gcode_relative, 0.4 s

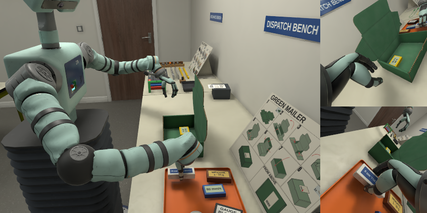R 478 -239 46, 0 0 -100, 6 100 0, 31, tips 13 17 105, 18 60 105, 3 61 105. L 471 229 162, 0 -26 -97, -91 41 -11, 25, tips 13 -20 104, 17 -58 106, 3 -58 105. Base. Camera 415 -852 585, 0 91 -41, 100 -3 -5

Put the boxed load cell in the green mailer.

T1 G91 G1 X-1.1 Y77.5 Z54.7 A-0.6 B-0.1 C-33.0 S16.3
T2 G91 G1 X0.0 Y0.0 Z0.0 A0.0 B0.0 C0.0 S24.8
